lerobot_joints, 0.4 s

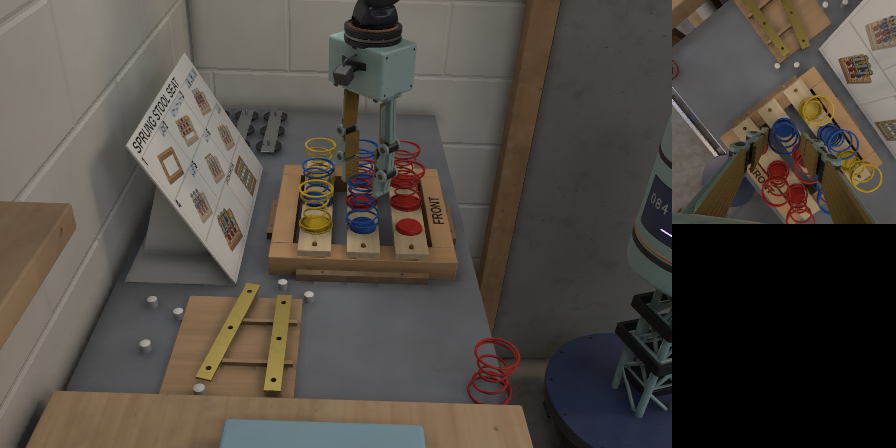R joints 2 38 103 0 39 -31, 791 -31 1011, 0 0 -100, 47 -88 0, 61. Torso joints 171. Base. Camera 1137 931 1575, -24 -80 -55, -96 28 2
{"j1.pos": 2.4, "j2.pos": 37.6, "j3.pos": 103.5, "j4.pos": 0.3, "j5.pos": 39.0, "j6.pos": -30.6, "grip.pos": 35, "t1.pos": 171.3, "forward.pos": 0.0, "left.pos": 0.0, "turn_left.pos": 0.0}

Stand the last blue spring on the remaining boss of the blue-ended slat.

{"j1.pos": 2.4, "j2.pos": 38.0, "j3.pos": 103.9, "j4.pos": 0.3, "j5.pos": 38.3, "j6.pos": -30.6, "grip.pos": 32, "t1.pos": 171.3, "forward.pos": 0.1, "left.pos": 0.1, "turn_left.pos": 0.0}
